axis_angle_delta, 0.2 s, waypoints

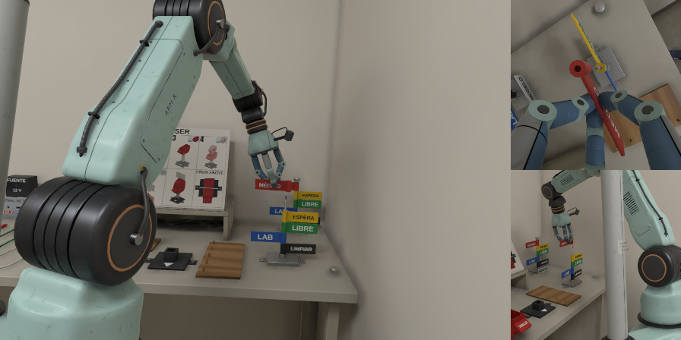R 534 76 231, 15 -31 -94, -87 42 -27, 0, tips 0 -7 145, 9 6 147, -5 2 145. Base. Camera -239 -379 407, 82 55 -16, 56 -83 4

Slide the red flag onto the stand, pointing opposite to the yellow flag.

position: 0.1 0.0 -0.1; rotation: -0.28 0.29 0.92 0.9; gripper: 2.3; thumb: 0.0 2.0 -1.3; index: -2.8 -1.7 -2.4; middle: 2.5 -1.3 -2.2
base: 0.0 0.0 0.0
